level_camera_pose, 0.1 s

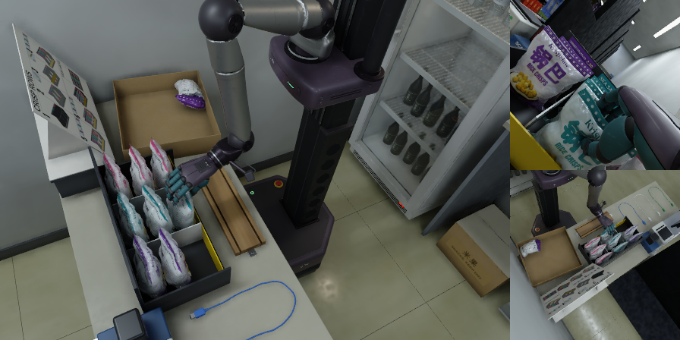R -133 925 638, -48 85 -20, -61 -49 -63, 40, tips 15 19 124, 21 75 126, 4 74 125, -12 75 122, -27 77 109. Base. Camera 1896, 6 77 63, 100 -8 0
R467731409452585480439451437040t500500500i500500500m500500500r500500500l500500500 B500500500

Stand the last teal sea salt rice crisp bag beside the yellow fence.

R468726410452585480440451437043t500498501i500502500m500502500r500502500l500502500
